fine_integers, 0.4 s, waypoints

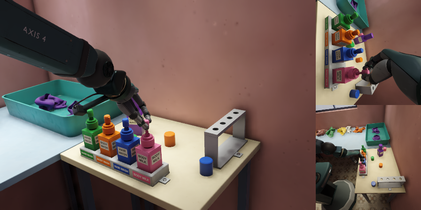R 508 83 962, 34 -28 -89, 77 62 10, 10, tips 14 33 124, 24 57 126, 6 59 124. Base. Camera 7 -395 1269, 71 61 -35, 63 -78 -7
50839,8267,96249,11876,24103,-1461,1019,1427,3291,12411,2432,5702,12562,586,5918,12450,0,0,0

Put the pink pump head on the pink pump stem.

50921,8257,95841,11302,23816,-1429,0,1699,4821,11903,2225,4811,12163,539,5310,12140,9,2,-2
